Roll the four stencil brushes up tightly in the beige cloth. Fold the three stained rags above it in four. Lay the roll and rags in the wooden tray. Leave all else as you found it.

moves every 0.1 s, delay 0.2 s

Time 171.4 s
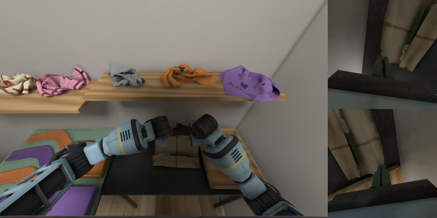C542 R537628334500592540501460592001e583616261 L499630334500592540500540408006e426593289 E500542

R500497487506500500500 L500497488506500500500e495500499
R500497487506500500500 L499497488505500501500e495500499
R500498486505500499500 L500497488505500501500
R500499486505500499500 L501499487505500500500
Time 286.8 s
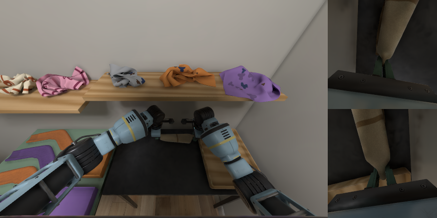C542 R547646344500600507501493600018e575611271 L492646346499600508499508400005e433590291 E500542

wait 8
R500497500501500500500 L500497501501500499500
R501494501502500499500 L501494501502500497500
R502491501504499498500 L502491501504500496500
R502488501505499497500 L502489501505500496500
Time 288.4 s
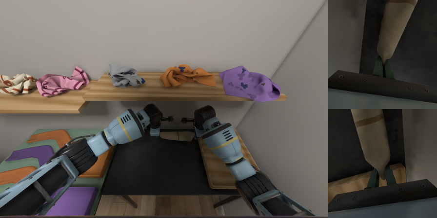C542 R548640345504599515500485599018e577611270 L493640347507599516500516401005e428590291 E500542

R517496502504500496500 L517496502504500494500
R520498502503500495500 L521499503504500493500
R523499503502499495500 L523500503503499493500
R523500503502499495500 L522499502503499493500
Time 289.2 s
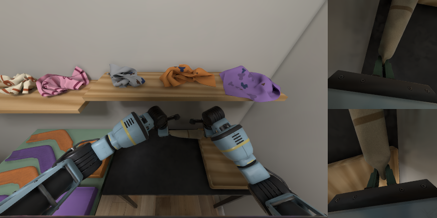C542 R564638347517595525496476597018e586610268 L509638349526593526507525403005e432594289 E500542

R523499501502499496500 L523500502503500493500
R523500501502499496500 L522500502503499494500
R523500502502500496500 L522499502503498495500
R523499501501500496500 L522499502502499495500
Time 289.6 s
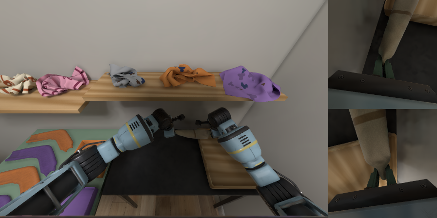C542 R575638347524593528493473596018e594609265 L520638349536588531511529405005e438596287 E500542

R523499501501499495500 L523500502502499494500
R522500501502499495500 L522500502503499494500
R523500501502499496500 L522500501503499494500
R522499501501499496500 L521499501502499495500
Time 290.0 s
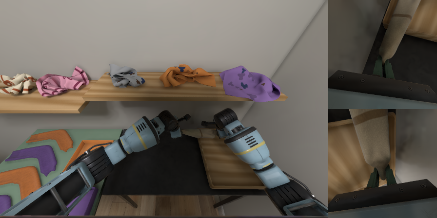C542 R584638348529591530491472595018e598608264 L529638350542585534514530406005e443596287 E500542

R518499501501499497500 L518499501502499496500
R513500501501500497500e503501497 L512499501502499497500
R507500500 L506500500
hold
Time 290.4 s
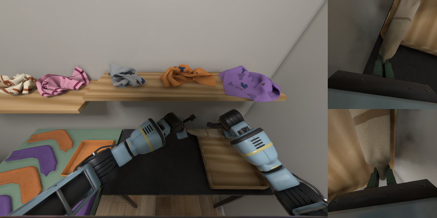C542 R592638348533589532489470595018e602606261 L538637350547580537518532407005e448597286 E500542

L500499500500500499500
hold
R500500500500499500500
hold
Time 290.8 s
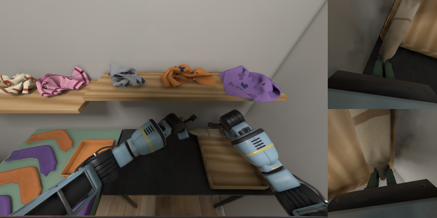C542 R593637348534588532489470595018e603607261 L539637350548580537519532407005e449597285 E500542

R500500500
hold
Re492505499
Re484510498
Re481512497
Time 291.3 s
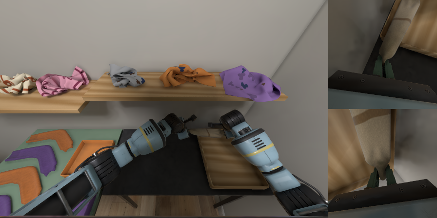C542 R593637348534588532489470595018e603607261 L539637350548580537519532407005e449597285 E500542

R500501500e483510498
Re491506499
hold
hold
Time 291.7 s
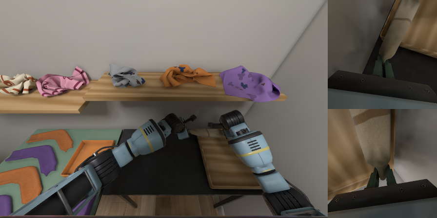C542 R593638349533589532489470595018e596611260 L539637350548580537519532407005e449597285 E500542

hold
hold
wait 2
R505500500500499499500 L505500501501500499500
R511501500500499497500 L510501501501500498500
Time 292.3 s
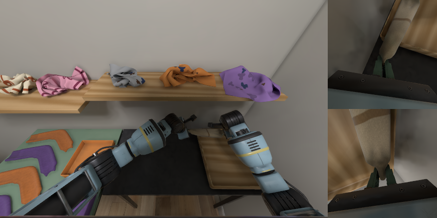C542 R593638349534588532489470595018e595612260 L539637350548580537519532407005e449597285 E500542

R518502501501499496500 L517501501501499496500
R522502502502499496500 L521501502501499495500
R523501502502499495500 L523501503502499495500
R523501502501499495500 L523501503502499495500
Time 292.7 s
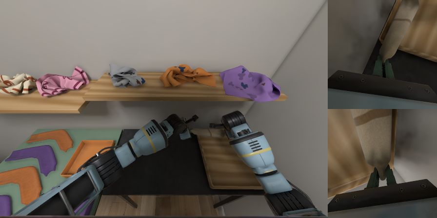C542 R597638349536587533487470594018e597611259 L543638351550578538520532407005e452597285 E500542

R523502502501499495500 L523502502502498494500
R523501502502499495500 L522501502502498494500
R518501501502499496500 L518501502501499496500
R513501500501499497500 L513500502501500497500
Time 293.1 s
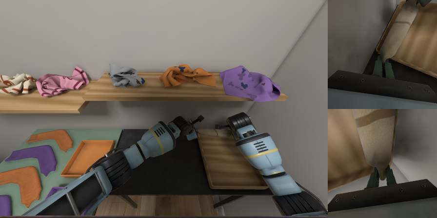C542 R607639350542584535485469594018e602610257 L553638352555573540524533409005e461596283 E500542

R507501500 L506500501
hold
hold
hold
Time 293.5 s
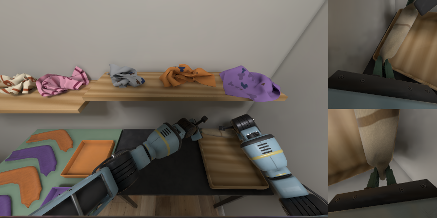C542 R613639350545582537483468593018e604609255 L559639352558570542526532409005e466595282 E500542

hold
Le497498503
Le495494506
Le495492508
Le495491509
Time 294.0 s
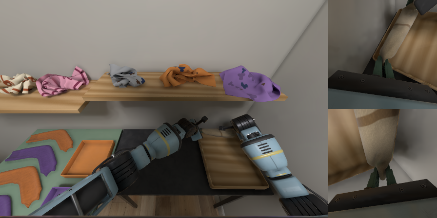C542 R613639350545582537483468593018e604609255 L559639352558570542526533409005e465594282 E500542

Le495491509
L499499501e495490509
R500501500 L500500501e497491507
R500503500 L500501500e499494504
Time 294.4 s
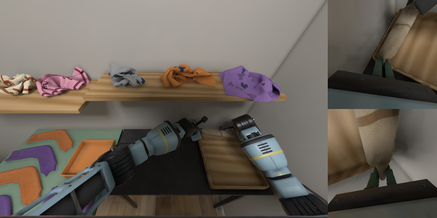C542 R613639350545582537483468593018e604609255 L559639352558570542526533409005e463590286 E500542

R501505500 L501502500e500498502
R501505500 L501502500e501499500
R500506500 L501504499
R500505500 L501502500
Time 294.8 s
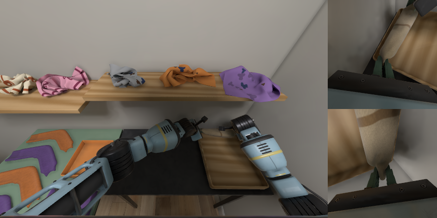C542 R613640350545582537483468593018e604609255 L559639352558570542526533409005e463588288 E500542

R500507500 L501504500
R500506500 L501503500
R500506500 L501503500
R500506500 L501503500
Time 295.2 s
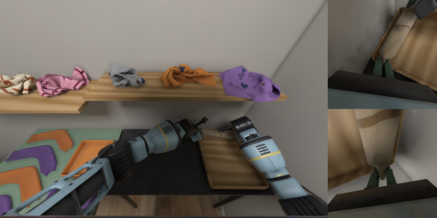C542 R613643350545582537483468593018e604610255 L560641352558570541526532409005e464588287 E500542

R500506500 L501503500
R500505499 L501503500
R500505499 L501503500
R501506500 L501503500
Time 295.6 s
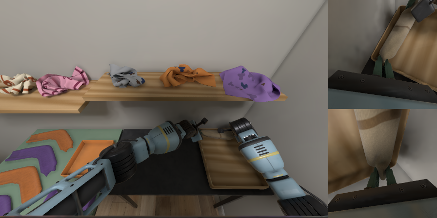C542 R613646350545582537483468593018e603610255 L560643352558570541526532409005e465588287 E500542

R500506500 L501503501
R500505500 L501503501
R500504500 L501502500
R500503500
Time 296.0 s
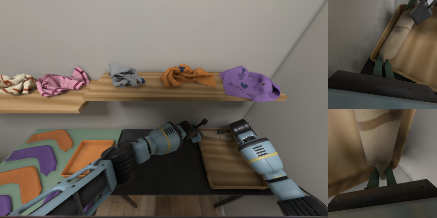C542 R613648350545582537483468593018e603611254 L561644352558570541526532409005e467588286 E500542

L500501500
L500501500500499500500
hold
hold
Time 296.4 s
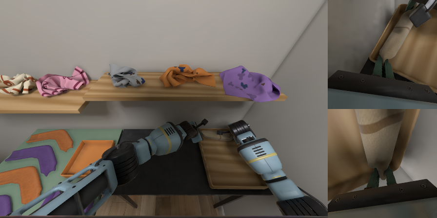C542 R613649350545582537483468593018e603611254 L561645352558570542526533409005e467588286 E500542

hold
L499500501500500500525
hold
hold
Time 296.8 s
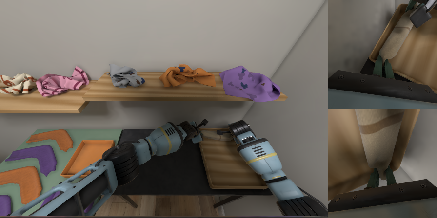C542 R613649350545582537483468593018e603611254 L561645352558570542527533409005e467588286 E500542

R500500500500500500505 L500500500
hold
hold
hold
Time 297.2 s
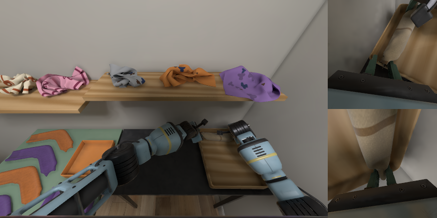C542 R614649350545582537482468593017e603611254 L561645352558570542527533409030e467588286 E500542

hold
hold
hold
hold
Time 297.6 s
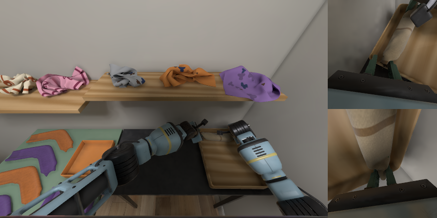C542 R614649350545582537483468593017e603611254 L561645352558570542527533409030e467588286 E500542

R500500500500500500522
hold
hold
hold
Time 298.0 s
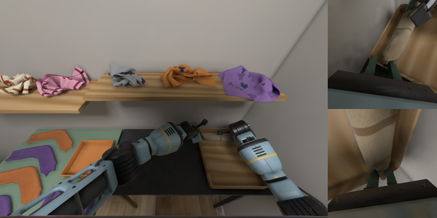C542 R614649350545582537483468593026e603611254 L561645352558570542527533409030e467588286 E500542

hold
hold
hold
hold
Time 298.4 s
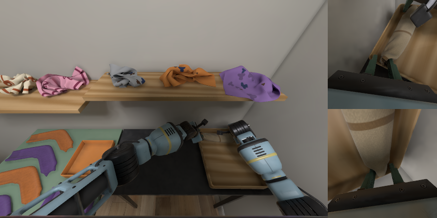C542 R613649350545582537483468593039e603611254 L561645352558570542527533409030e467588286 E500542

hold
hold
hold
R499497499 L499498499
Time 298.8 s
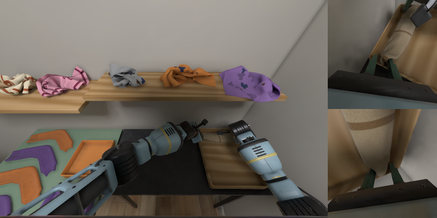C542 R613649350545582537483468593039e603611254 L561645352558570542527533409030e467588286 E500542

R498493498 L497495498
R496489497 L495493497
R494488496 L494492496
R493487495 L494490496
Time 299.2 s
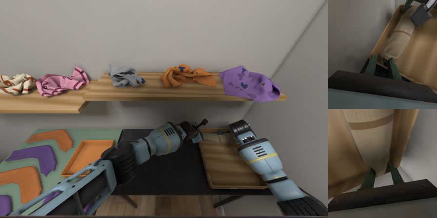C542 R613648350545582537483468593039e603611254 L560644352558570542527533409030e466589286 E500542

R494486495 L494490496
R494486495 L494490495
R493487495 L492490494
R491490494500500501500 L485492494501500502500
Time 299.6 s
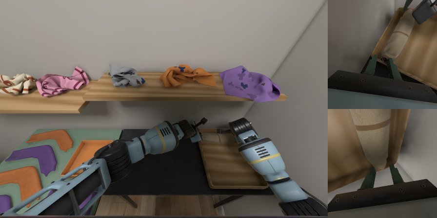C542 R610642348545581537483468593039e604611253 L558640350558570542527533409030e460590288 E500542

R489492493501500503500e496505496 L480493492501499505500
R486494492501499505500 L475494490501499507500
R485496492501499506500 L472494489502499508500
R485496492502500506500 L470494489502499508500e474497505
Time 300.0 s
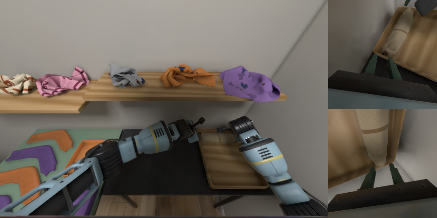C542 R606637344542582538483466593039e603612251 L550635346554572543526535410030e449591290 E500542

R484497492501500506500 L470494489502498508500e475496504
R485497492501499506500 L469494489502498509500e476496503
R485497492502499506500 L470495489502499509500
R488498493501499505500 L476496491502499507500
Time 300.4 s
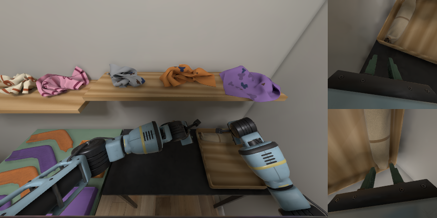C542 R600636341535585539486463592039e602613249 L539633342546576547524540412030e440590291 E500542

R491498495501500503500 L483497493501499505500
L491498497
R499500499500500501500 L497500500500500501500
hold
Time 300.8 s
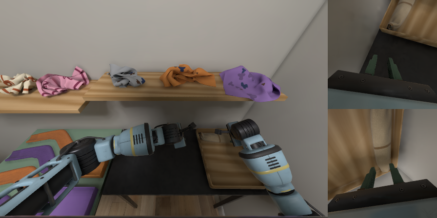C542 R595634338529586542487460591039e601615247 L528631338537578550521545413030e432589292 E500542

hold
B499500500
B491503500
B478507500
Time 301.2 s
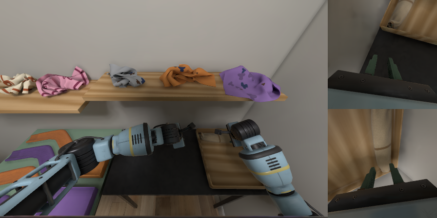C542 R594634338528586542488460591039e601615247 L527631338536579550520546413030e432589292 E500542

B463511499
B453514499
B450515499
B454514499
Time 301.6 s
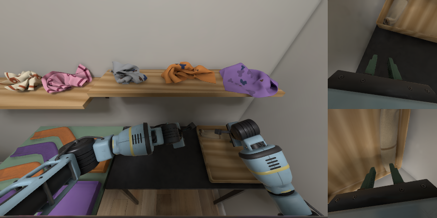C542 R594635338528587541488461591039e601615246 L527631338536579549520545413030e432589291 E500542

B465511499
B478506500
hold
R501502503
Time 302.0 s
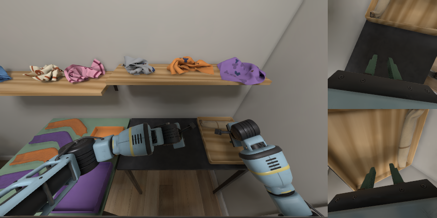C542 R595634338528586542488460591039e601615248 L528631339536578550520546413030e432589293 E500542

hold
hold
hold
hold
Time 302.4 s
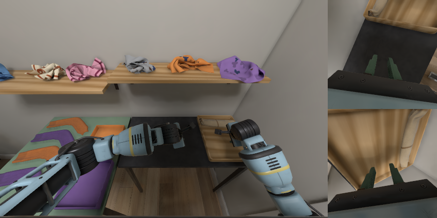C542 R594634338528587542488460591039e601615246 L527631338536579550520545413030e432589291 E500542

L501500500
hold
hold
hold
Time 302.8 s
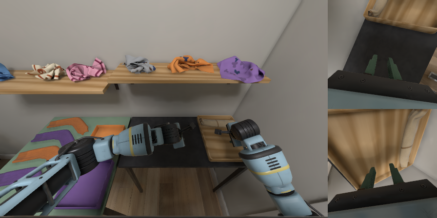C542 R594634338528586542488460591039e601615247 L527631338536579550520545413030e432589292 E500542

R500493501501500500500e508489501 L500493501501500500500e502502494
R500482503e518473502 L500482502e505500486
R500472503502500500500e520460503 L501473502502500500500e507492482
R500472501e518457501 L500473501e508487480
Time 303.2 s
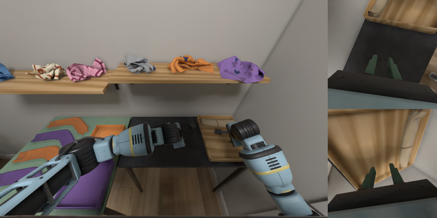C542 R594634339528586542488460591039e602614247 L527630339536578550520546414030e432590291 E500542

R500478499e514460499 L500479499e509487479
R500488498e509464497 L500489498499500500500e509489478
R500501497498500501500e507475497 L500501497498500500500e508498480
R501507497497500501500e506488499 L500507497498500500500e506505488
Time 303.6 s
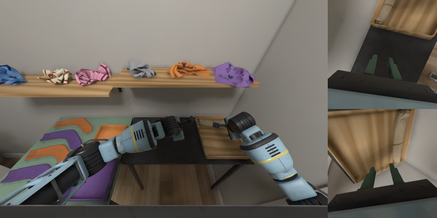C542 R594632350528585544487458590039e611605258 L528629350536577552520548414030e437596291 E500542

Le502507496
hold
L500495501
hold
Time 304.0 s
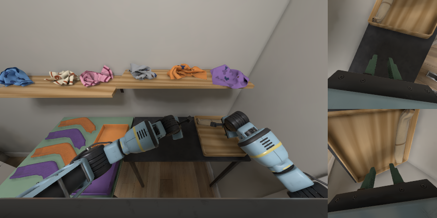C542 R594638352528587541488461591039e612604261 L528635352536579549520545413030e438600291 E500542

Re494506499
Re485515497
Re477520495
R499500500e474520496
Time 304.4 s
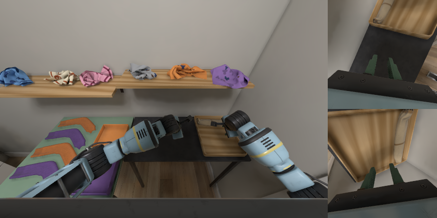C542 R595636352528587542488460591039e612605261 L528633352536579550520546413030e438600291 E500542

Re472518496
R500501499500500499500e471518497
Re470516498
Re473513499
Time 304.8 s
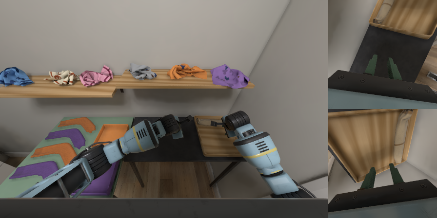C542 R594637352527587541488460591039e601613259 L528633352536579550520546413030e438600291 E500542

hold
R500500500
hold
hold
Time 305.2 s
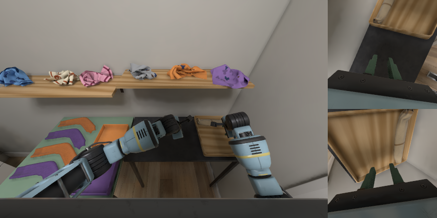C542 R594636352528587542488460591039e591618259 L528633352536579550520546413030e438600291 E500542

hold
R497499497501500503510 L499494496502501502525
R493499494502500507500 L498488492505502504500
R488499490503500511500 L498481487508503507500
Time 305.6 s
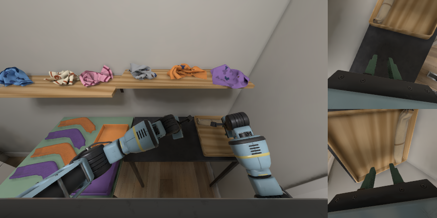C542 R594636352527587542488460591041e591618258 L528633352536579550520546414030e438600291 E500542

R485500487503500514500e491509485 L497477483509503509500
R484499486504500516500e490510484 L497474482510503509500
R484499487504499516500e491509483 L497474482511504509500
R484499487503500515500 L498474483511504509500
